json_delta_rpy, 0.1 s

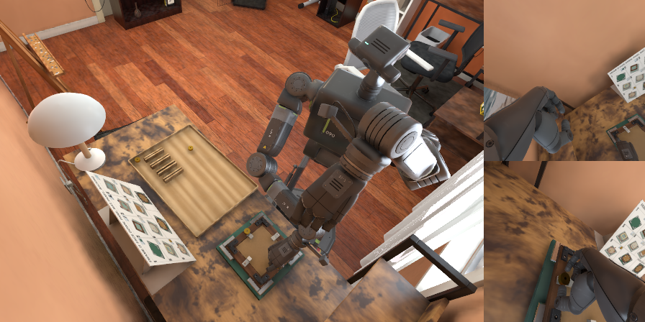R 498 41 55, 0 1 -100, 90 -44 0, 17, tips 16 24 107, 17 69 108, 7 43 70, -10 41 61, -21 39 56. L 581 36 621, 0 0 -100, -97 25 0, 6, tips 17 -32 106, 18 -62 108, 6 -43 74, -10 -41 66, -22 -39 59. Base. Camera 893 35 1145, -53 -27 -81, -56 82 8

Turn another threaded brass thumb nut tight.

{"right": {"position": {"x": 0.8, "y": 0.4, "z": 0.0}, "rotation": {"roll": 0.0, "pitch": 0.0, "yaw": 10.9}, "ring": {"ring_x": 0.1, "ring_y": -0.1, "ring_z": 1.5}}}
